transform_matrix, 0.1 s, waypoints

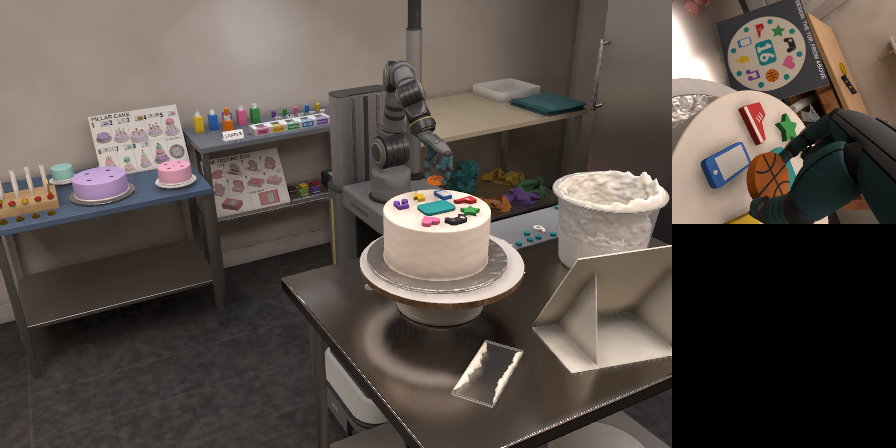R 525 -134 318, 5 -18 -98, 95 32 -1, 25, tips 13 13 104, 13 64 105, 6 37 53. Base. Camera 1787 -978 895, -83 37 -42, 43 90 -4
matrix: -0.312 0.949 0.053 0.525 0.932 0.316 -0.178 -0.134 -0.186 -0.006 -0.983 0.318; gripper: 0.025; thumb: 0.013 0.013 0.104; index: 0.013 0.064 0.105; middle: 0.006 0.037 0.053
base: 0.000 0.000 0.000

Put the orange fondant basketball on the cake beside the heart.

matrix: -0.287 0.956 0.055 0.577 0.938 0.292 -0.185 -0.236 -0.193 -0.001 -0.981 0.308; gripper: 0.010; thumb: 0.013 0.024 0.103; index: 0.014 0.052 0.103; middle: 0.006 0.037 0.055
